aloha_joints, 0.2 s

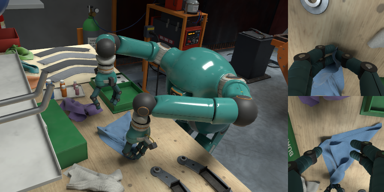R joints 130 40 -71 70 -77 103 60, 561 -28 119, 0 0 -100, -100 -3 0, 53, tips 0 -35 145, 12 35 146, -12 35 146. L joints 124 68 -87 85 -69 84 43, 581 203 34, 0 -13 -99, 100 1 0, 0, tips 0 5 143, 12 -9 146, -12 -9 145. Torso joints 375. Base. Camera 978 697 654, -56 -66 -51, -79 61 7
[2.169, 1.185, -1.524, 1.475, -1.200, 1.459, 0.748, 0.00, 0.000, 0.005, 0.143, 0.012, -0.009, 0.146, -0.012, -0.009, 0.145, 2.270, 0.699, -1.241, 1.226, -1.350, 1.805, 1.039, 0.42, 0.000, -0.035, 0.145, 0.012, 0.035, 0.146, -0.012, 0.035, 0.146, 0.375, 0.000, 0.000, 0.000]

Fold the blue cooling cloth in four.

[2.169, 1.186, -1.524, 1.475, -1.199, 1.459, 0.748, 0.00, 0.000, -0.002, 0.139, 0.012, -0.002, 0.143, -0.012, -0.003, 0.143, 2.260, 0.649, -1.254, 1.144, -1.376, 1.789, 0.944, 0.38, 0.000, -0.032, 0.145, 0.012, 0.033, 0.147, -0.012, 0.032, 0.146, 0.375, 0.000, 0.000, 0.000]
